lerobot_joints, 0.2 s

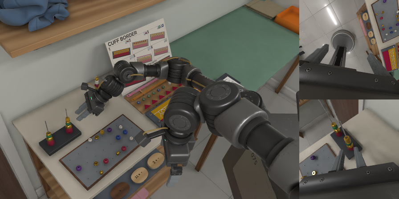R joints 52 61 -48 85 -49 -15 -100, 666 -473 125, 68 17 -71, 25 -97 0, 27. L joints 156 -7 -116 95 -41 61 -154, 383 -56 446, 0 0 -100, 0 -100 0, 110. Torso joints 753. Base. Camera 536 291 1060, -15 -67 -73, -99 9 12
{"right_j1.pos": 52.2, "right_j2.pos": 60.8, "right_j3.pos": -48.0, "right_j4.pos": 84.6, "right_j5.pos": -49.3, "right_j6.pos": -15.4, "right_j7.pos": -100.5, "right_grip.pos": 25, "left_j1.pos": 155.6, "left_j2.pos": -7.5, "left_j3.pos": -116.0, "left_j4.pos": 95.3, "left_j5.pos": -40.8, "left_j6.pos": 60.8, "left_j7.pos": -154.2, "left_grip.pos": 100, "t1.pos": 753.1, "forward.pos": 0.0, "left.pos": 0.0, "turn_left.pos": 0.0}

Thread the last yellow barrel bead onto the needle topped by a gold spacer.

{"right_j1.pos": 46.3, "right_j2.pos": 67.0, "right_j3.pos": -47.7, "right_j4.pos": 87.6, "right_j5.pos": -45.7, "right_j6.pos": -5.8, "right_j7.pos": -106.6, "right_grip.pos": 25, "left_j1.pos": 155.6, "left_j2.pos": -7.5, "left_j3.pos": -116.1, "left_j4.pos": 95.2, "left_j5.pos": -40.8, "left_j6.pos": 60.8, "left_j7.pos": -154.3, "left_grip.pos": 100, "t1.pos": 753.1, "forward.pos": 0.2, "left.pos": -0.1, "turn_left.pos": 0.0}
